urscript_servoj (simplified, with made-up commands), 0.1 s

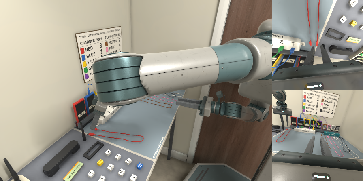R joints -4 5 -78 123 -73 -67 -123, 371 133 113, 96 28 -10, 28 -96 1, 26. L joints 97 71 -120 106 -122 65 -88, 585 559 72, 30 30 -91, -71 71 0, 27. Torso joints 728. Base. Camera 7 815 569, 64 -61 -46, -69 -72 -1
right: servoj([-0.0625, 0.0880, -1.3540, 2.1463, -1.2752, -1.1642, -2.1496])
right: rq_move(204)
left: servoj([1.6895, 1.2356, -2.1022, 1.8559, -2.1338, 1.1304, -1.5302])
left: rq_move(202)
set_torso([0.728])
set_base([0.000, 0.000, 0.0000])

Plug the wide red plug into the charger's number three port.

left: servoj([1.6822, 1.2373, -2.1060, 1.8685, -2.1746, 1.1273, -1.5094])
left: rq_move(208)
set_base([0.000, 0.000, -0.0004])
